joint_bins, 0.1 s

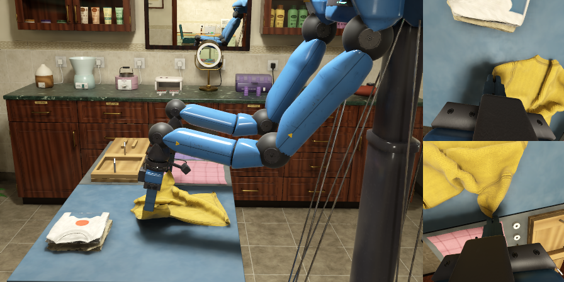R joints 1 21 83 0 -97 -91, 589 -223 82, 12 0 -99, 99 1 12, 2. L joints -15 28 71 -4 -89 15, 624 83 79, 18 2 -98, 1 -100 -2, 5. Torso joints 725. Base. Camera 473 1234 644, -3 -95 -30, -100 2 2

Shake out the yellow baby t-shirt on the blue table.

128 126 134 128 129 128 2 130 124 137 128 126 126 16 128 128 128 128
